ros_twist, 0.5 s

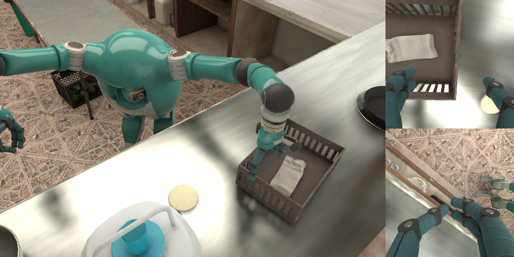R 572 -220 139, -1 0 -100, -100 3 1, 3, tips 0 -10 145, 12 10 147, -12 9 147. L 534 561 157, 7 5 -100, 82 -58 2, 112, tips 0 65 146, 12 -64 147, -12 -65 147. Camera 1063 426 816, -69 -11 -71, -15 99 0

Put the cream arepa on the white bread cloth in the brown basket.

right_twist: {linear: {x: 0.000, y: 0.000, z: 0.000}, angular: {x: 0.00, y: 0.00, z: 0.00}}
right_gripper: {position: 0.003}
right_thumb: {thumb_x: 0.000, thumb_y: 0.000, thumb_z: 0.000}
right_index: {index_x: 0.000, index_y: 0.000, index_z: 0.000}
right_middle: {middle_x: 0.000, middle_y: 0.000, middle_z: 0.000}
left_twist: {linear: {x: 0.053, y: -0.098, z: -0.010}, angular: {x: -0.03, y: 0.03, z: -0.03}}
left_gripper: {position: 0.120}
left_thumb: {thumb_x: 0.000, thumb_y: 0.004, thumb_z: -0.001}
left_index: {index_x: 0.000, index_y: 0.000, index_z: 0.000}
left_middle: {middle_x: 0.000, middle_y: 0.000, middle_z: 0.000}
